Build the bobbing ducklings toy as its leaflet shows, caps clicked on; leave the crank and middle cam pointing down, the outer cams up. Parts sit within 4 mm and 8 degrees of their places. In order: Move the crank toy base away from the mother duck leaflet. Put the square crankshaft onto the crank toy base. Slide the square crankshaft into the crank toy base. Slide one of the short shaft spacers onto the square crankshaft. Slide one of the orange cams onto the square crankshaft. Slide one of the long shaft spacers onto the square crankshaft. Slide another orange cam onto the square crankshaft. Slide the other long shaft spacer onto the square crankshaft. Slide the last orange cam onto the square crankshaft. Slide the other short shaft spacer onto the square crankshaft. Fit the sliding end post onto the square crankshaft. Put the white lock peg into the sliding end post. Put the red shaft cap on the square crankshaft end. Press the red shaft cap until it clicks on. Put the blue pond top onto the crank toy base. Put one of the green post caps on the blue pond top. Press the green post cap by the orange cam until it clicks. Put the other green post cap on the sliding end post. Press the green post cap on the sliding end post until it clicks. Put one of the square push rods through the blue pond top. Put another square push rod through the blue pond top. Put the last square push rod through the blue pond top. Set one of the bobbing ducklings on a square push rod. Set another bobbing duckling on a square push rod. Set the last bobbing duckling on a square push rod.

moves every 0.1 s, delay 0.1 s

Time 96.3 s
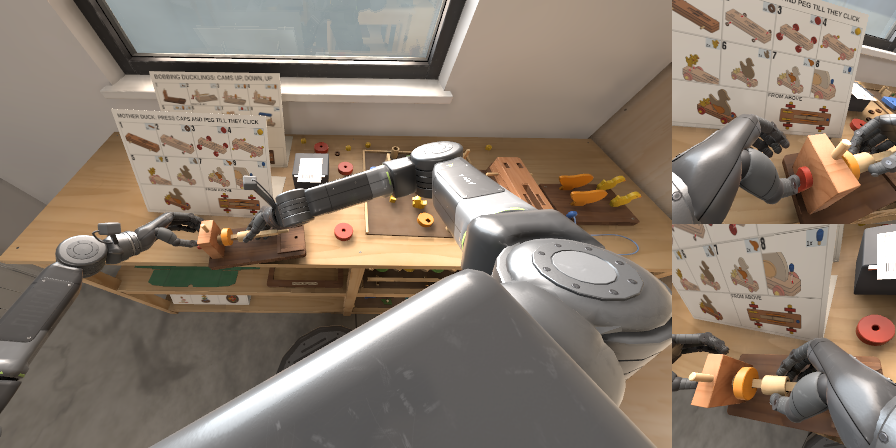C556 R441634329430562465495544590024t515527624i521566626m503566625r488559621l472562609e552580337 L408635330573567512517500401041t515481624i521425625m504425625r488425622l473423610e383593223 E473555

R492498499500500500500t501510498e490499501
Rt501508498m501497499
Rt501506499i499495499m501498499
Rt501504499
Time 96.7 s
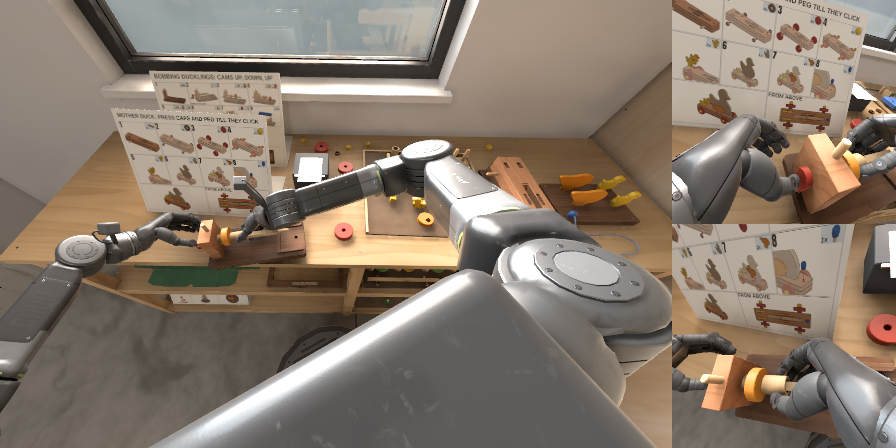C556 R438634329430563465495544590023t515528624i521566626m504566626r488559621l472562609e549580337 L408635330573567512517500401040t515480625i521425625m504425625r488425622l473423610e383593223 E473555

R501499499i500496499 Lt500501500
Rt500503499m500499500
Ri500497499
hold
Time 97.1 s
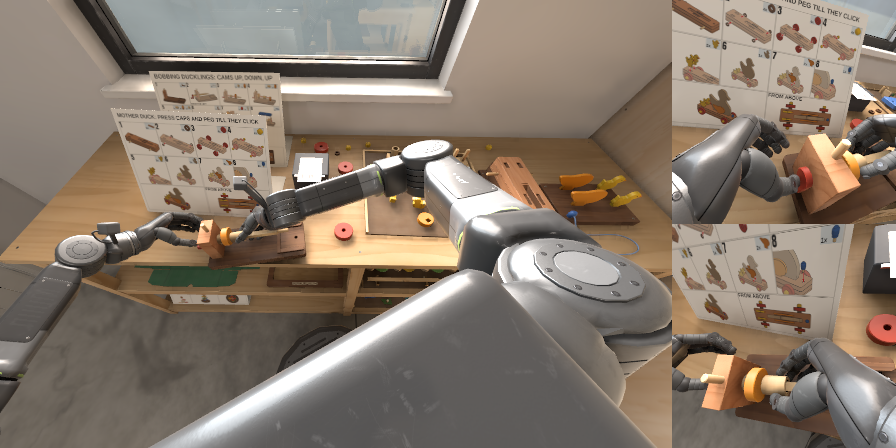C556 R438634329430563465495544590024t515527624i522565626m504566625r488559621l472562609e549580337 L408635330573567512517500401041t515481625i521425625m504425625r488425622l473423610e382593223 E473555

hold
Rt501503500i500498500
R502498500t500501500i500499500
Rt500499500i500501500m500501500r500501500
R502498501t500499500m500502500r500502500l500502500
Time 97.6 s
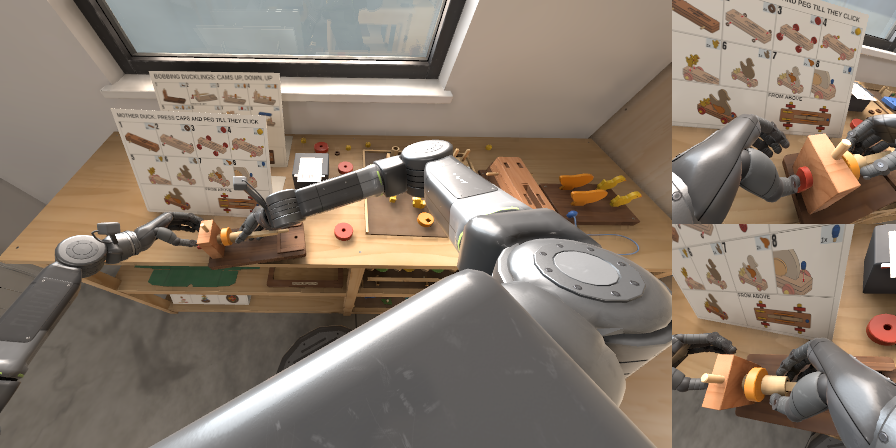C556 R439634329430563465495544590025t515526625i521566626m504566626r488559621l472562609e550580337 L408635330573567512517500401041t515481625i521425625m504425625r488425622l473423610e383593223 E473555

R502498500t500498500i500502500m500503500r500503500l500503500
R503497501t500497500i500503500m500503500r500503500l500504500
R506495501t500494500i500507500m500505500r500507500l500508500
R510492504t500494500i500507500m500506500r500511500l500512500
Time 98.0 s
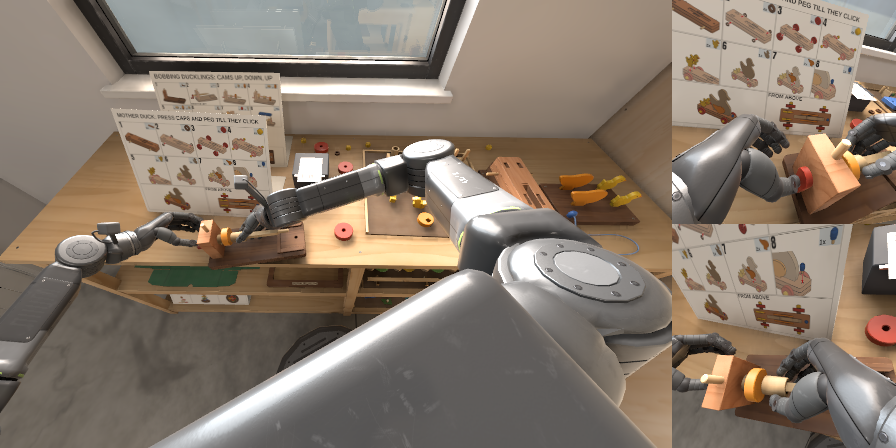C556 R439633329430563465495544590029t515524625i521568626m504569626r488562621l472565609e550580337 L408635330573567512517500401041t515481625i521425625m504425625r488425622l473423610e383593223 E473555

R518487508t500496500r500511500
R527482512
R536479515e537480502
R542478518e543476500
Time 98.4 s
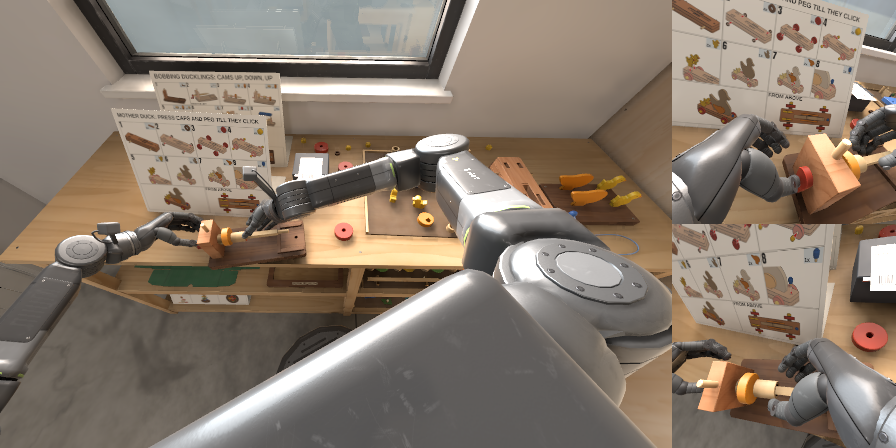C556 R446629332430563465495544590040t515519625i521574626m504575626r488574622l472576609e557576338 L408635330573567512517500401041t515481625i521425625m504425625r488425622l473423610e383593223 E473555

R547478520e548475496
R549479520e551477491 Lt500499500
R551478520e550475487
R550479519t500499500i500501500m500501500r500502500l501502500 Lt501499500
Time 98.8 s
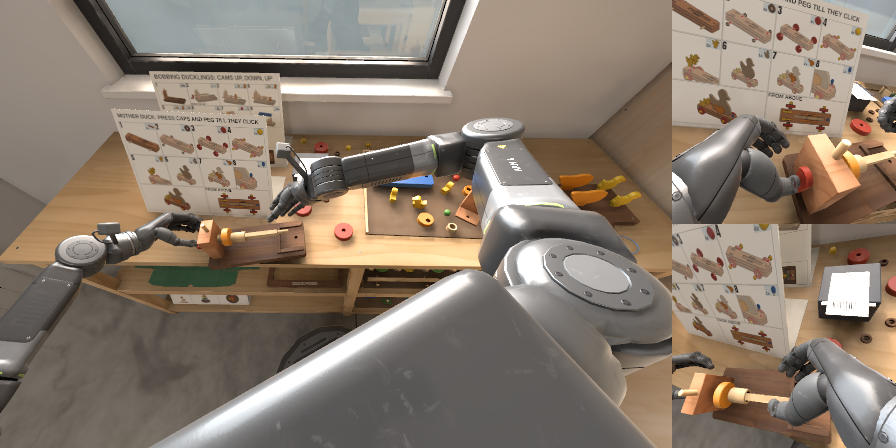C556 R464620340430563466495544590041t515519625i521575626m504575626r488574622l472576609e576567336 L408635330573567512517500401041t515481625i521425625m504425625r488425622l473423610e382593223 E473555

R550480519500500499500t500493500i500507500m500507500r500507500l501507500
R551480519500500498500t500488500i500511500m500511500r500512500l501510501
R551480518500500496500
R550481517500500494500
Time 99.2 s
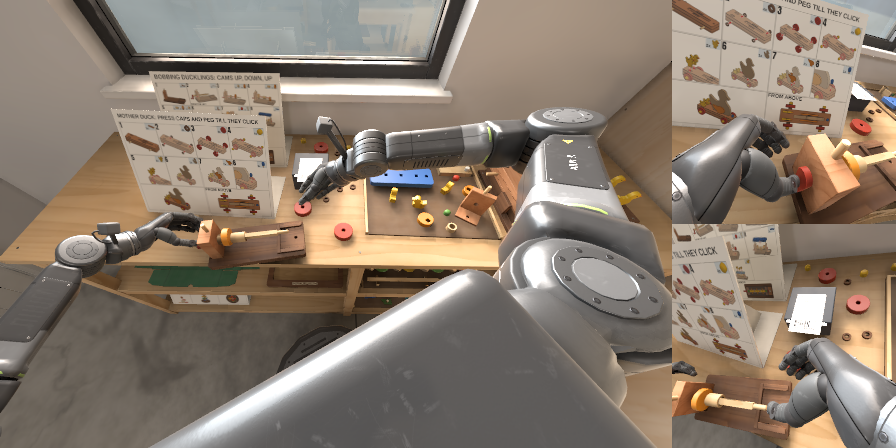C556 R484612348431564466496544590052t515513625i521580626m504581626r488581622l473583609e595558328 L408635330573567512517500401041t514481625i521425625m504425625r488425622l473423610e382593223 E473555

R551481517501500492500l500502499
R550482517501500489500
R551482517501500486500 Lt502500499
R551483517501500484500
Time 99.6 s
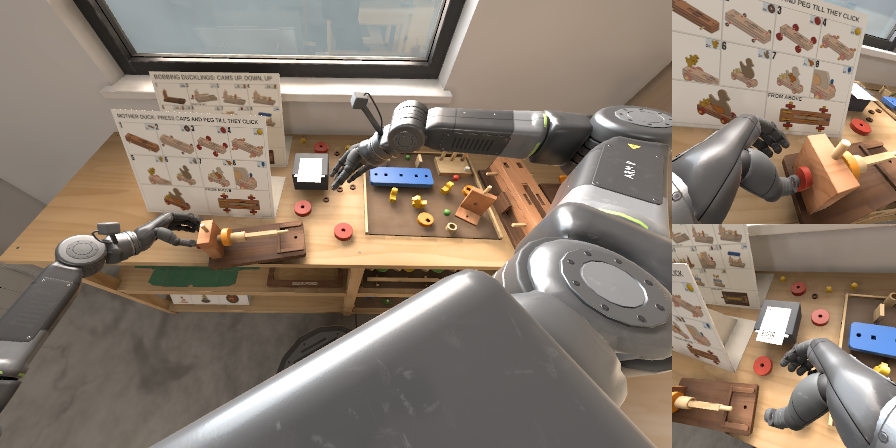C556 R508604357440573467502543590064t515507625i521586626m504586626r488587622l473588609e609552317 L408635330573567512517500401041t514481625i521425625m504425625r488425622l473423610e382593224 E473555

R551484516501500483500
R551485516501500483500
R552486516502500482500
R551488515502501482500 Lt502499501
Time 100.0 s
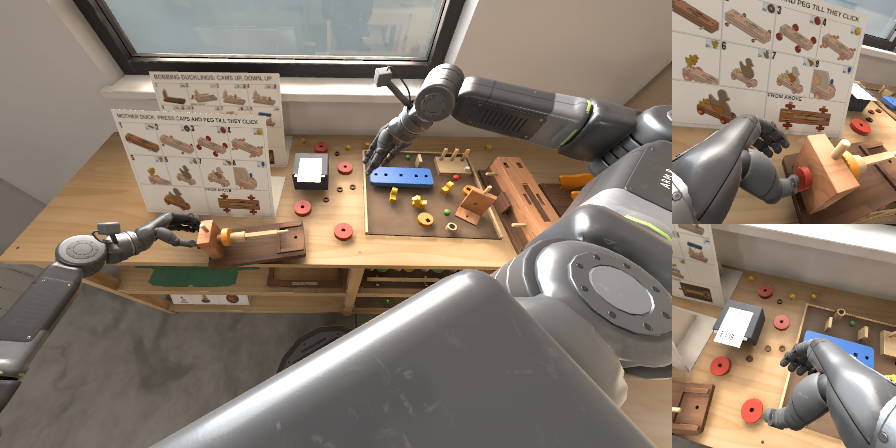C556 R527599362455583468511540591064t515507625i521586626m504586626r488587622l473588609e613550312 L408635330573567512517500401041t514481624i521425625m504425625r488425622l473423610e382593223 E473555

R552490515501501481500
R552491515501501481500 Lt503499501
R553492515502501480500
R551494514502501480500 Lt503500500
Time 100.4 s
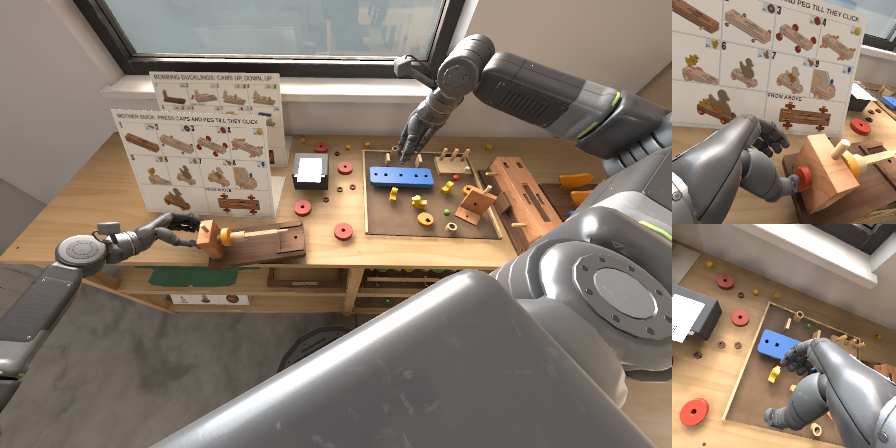C556 R552595370480593470522534591064t515507625i521586626m504586626r488587622l473588609e616549309 L408635330573567512517500401040t515480624i521425625m504425625r488425622l473423610e382593223 E473555

R550496514502500480500
R550499513502501480500
R549502512502501479500
R547503510502501479500
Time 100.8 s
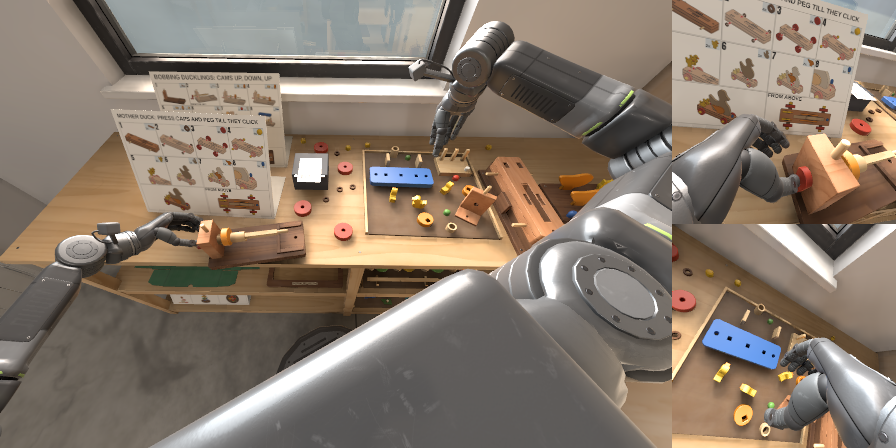C556 R571594375503596472530525592064t515507625i521586626m504586626r488587622l473588609e616549308 L408635330573567512517500401040t515481624i521425625m504425625r488425622l473423610e382593223 E473555

R545506509502501479500
R542509509502501479500
R539512508501501479500
R536514507501500479500
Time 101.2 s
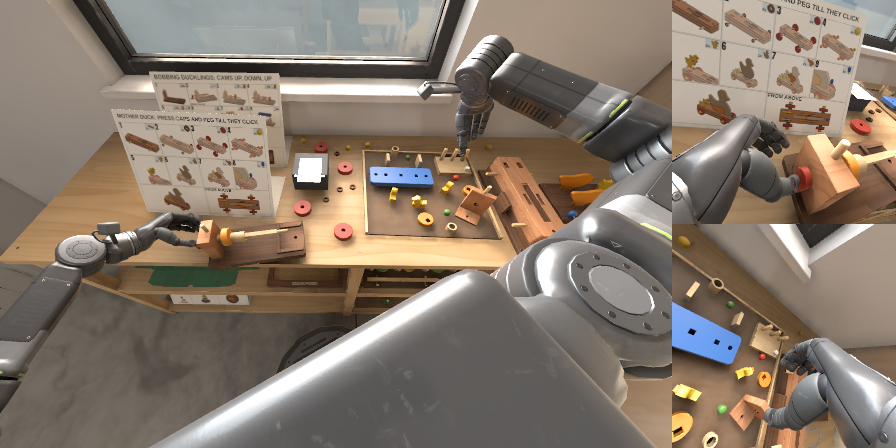C556 R593597380533591474538512592064t515507625i521586626m504586626r488587622l473588609e617550308 L408635330573567512517500401040t515481624i521425625m504425625r488425622l473423610e382593224 E473555

R534517506502500480500e499500502
R532520504502500480500
R531526503502501483500
R528533502502500486500
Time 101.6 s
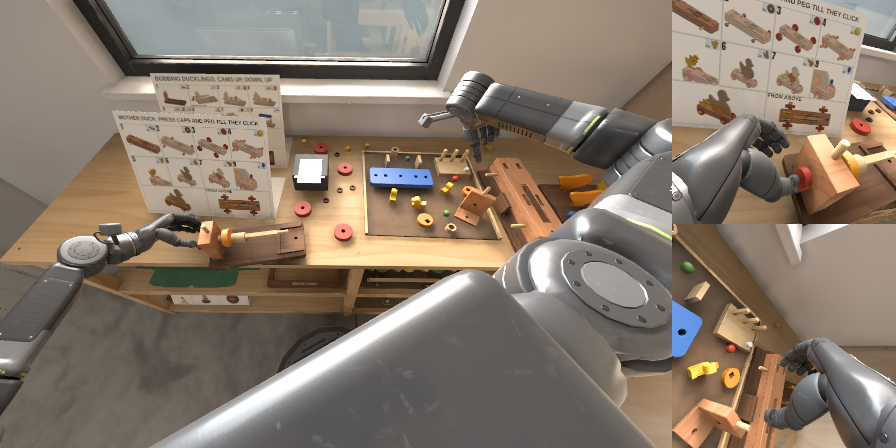C556 R606604382554580475540501592064t515507625i521586626m504586626r488587622l473588609e616551308 L408636331573567512516500401040t515481624i521425625m504425625r488425622l473423610e382594224 E473555

R525538501502500490500
R522543500501500494500
R517546499e494506509
R510543497500500499500
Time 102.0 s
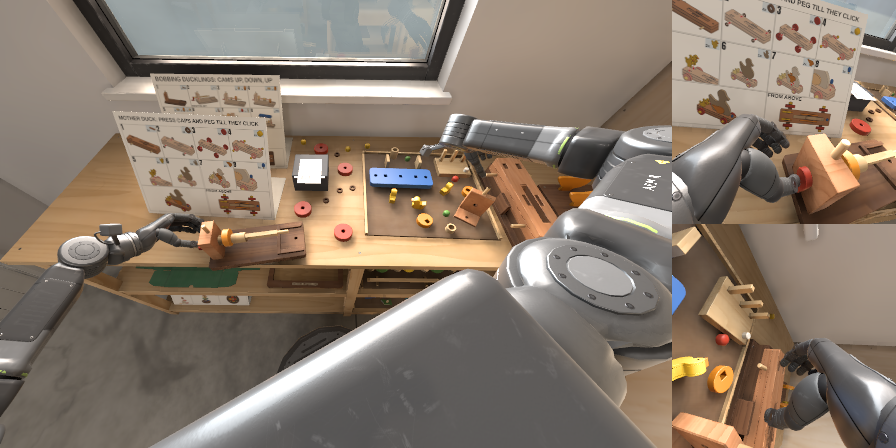C556 R617620383566571476540493591064t515507625i521586626m504586626r488587622l473588609e614555310 L408636331573567512517500401040t515481624i521425625m504425625r488425622l473423610e382594224 E473555

R504536497
R501530496
R500520497 Lt503500501
R499512498
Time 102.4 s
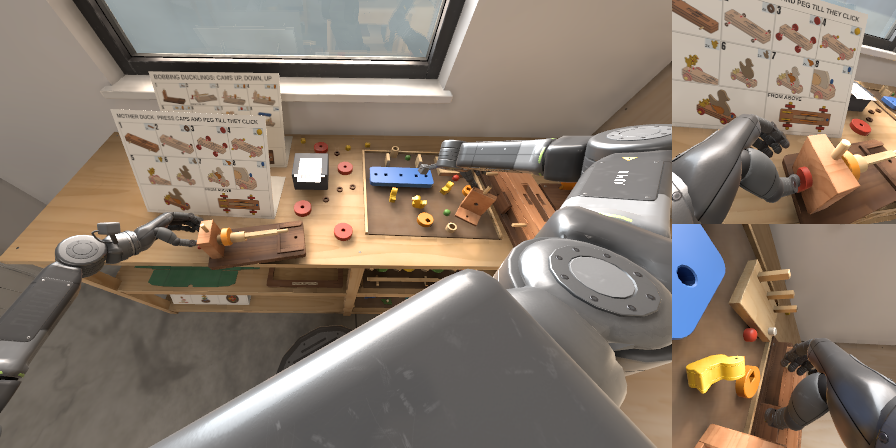C556 R620636382567570476540493591064t515507625i521586626m504586626r488587622l473588609e610557315 L408635330573567512517500401040t515481624i521425625m504425625r488425622l473423610e382593223 E473555

R499505498
hold
hold
hold
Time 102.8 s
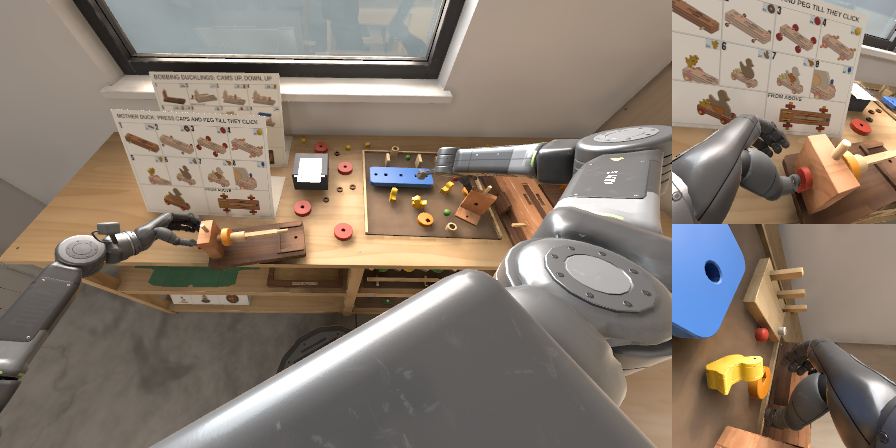C556 R620638382567571476540493591064t515507625i521586626m504586626r488587622l473588609e610558315 L408635330573567512517500401040t515480625i521425625m504425625r488425622l473423610e382593223 E473555

Lt502501499
hold
R499498499
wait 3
R500505499
R500511499
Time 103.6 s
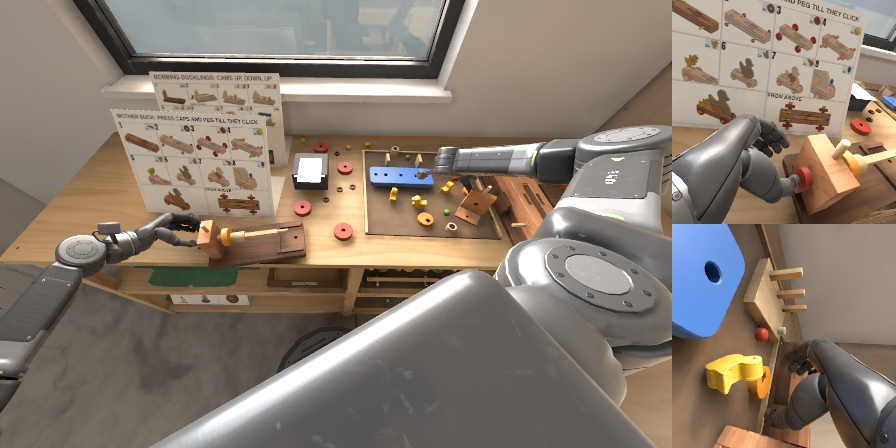C556 R620638381567571476540493591064t515507625i521586626m504586626r488587622l473588609e610558315 L408635330573567512517500401041t515481624i521425625m504425625r488425622l473423610e382593223 E473555

R500515499
R500514499t500502500i500499500m500497500r500497500l500496500 Lt502500501
R499510499501500500500t500508500i500494500m500491500r500492500l500490500
R499505499t500511500i500490500m500489500r500489500l500494500
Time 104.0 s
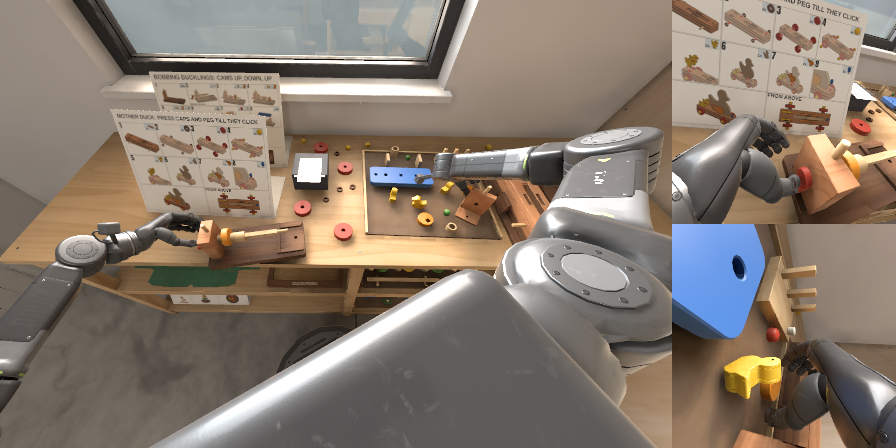C556 R620644381567571476540493591063t515507625i521586626m504585626r488586622l473588609e608560317 L408635330573567512517500401041t515481624i521425625m504425625r488425622l473423610e382593223 E473555

Rt500510500i500490500m500494500r500495500l500494500 Lt501500500
Rt500503500i500495500m500496500r500495500l500496500
Rt500498500
Rt501503499i500496499m500498499r500492500l500493500
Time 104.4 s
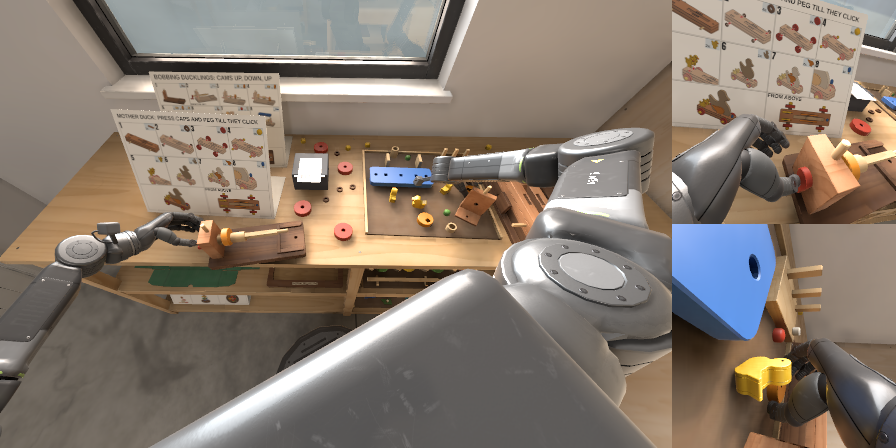C556 R620645382567571476540492591045t515516625i521577626m504576626r488577622l473578609e607561318 L408635330573567512517500401041t515481624i521425625m504425625r488425622l473423610e382593223 E473555

Rt501508499i499494499m500498499
Rt501513498i499492498m500496499r500494500l500495500
hold
Ri500491499m500497500l500498500
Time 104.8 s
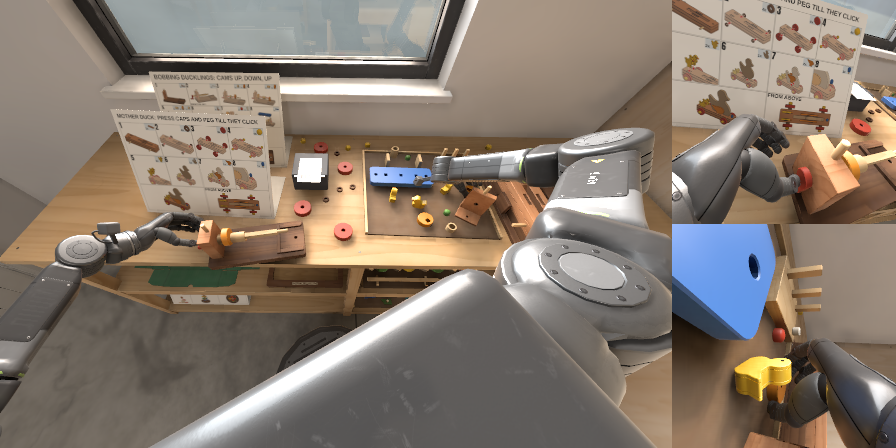C556 R620646381567571476540493591042t515517624i521576625m504573625r488569622l473572609e607561318 L408635330573567512517500401041t515481624i521425625m504425625r488425622l473423610e382593223 E473555

hold
R500497499t501508499i500492499
R500495499t500506499i500493499m500499500
R498489501t500504500i499494499
